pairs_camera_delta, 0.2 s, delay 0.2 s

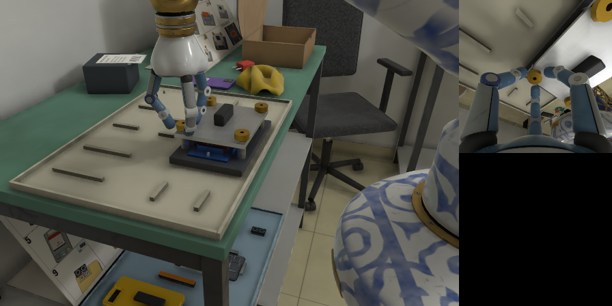R -78 -54 635, 1 86 51, 99 7 -14, 33, tips 0 -25 147, 21 12 146, -21 12 146. Base. Camera 1208, -1 -86 -51

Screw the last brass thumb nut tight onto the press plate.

position x=+0 y=+0 z=-1 rotation rx=-0.3 ry=-41.9 rz=-24.6 grip=+1 thumb thumb_x=+0 thumb_y=+0 thumb_z=+0 index index_x=+0 index_y=+0 index_z=+0 middle middle_x=+0 middle_y=+0 middle_z=+0 | base forward=+0 left=+0 turn_left=+0.0
